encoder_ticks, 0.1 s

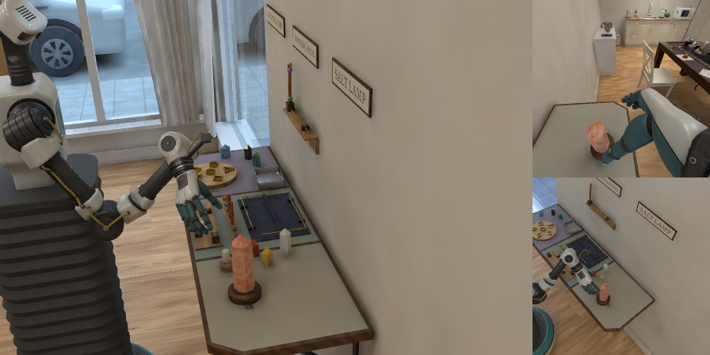R joints 25 6 107 -44 -109 99, 465 -395 255, 53 -21 -82, -38 -93 0, 96, tips 15 -12 123, 21 105 124, 4 106 125, -13 106 122, -28 104 103. Torso joints 445. Base. Camera 347 -1784 1049, 17 88 -44, 98 -21 -4
2331,2116,3271,1551,811,3172,96,15,-12,123,21,105,124,4,106,125,-13,106,122,-28,104,103,445,0,0,2048

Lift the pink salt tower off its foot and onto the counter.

2334,2117,3215,1564,838,3200,79,15,0,124,21,94,125,4,94,125,-13,95,122,-28,95,107,445,0,0,2048
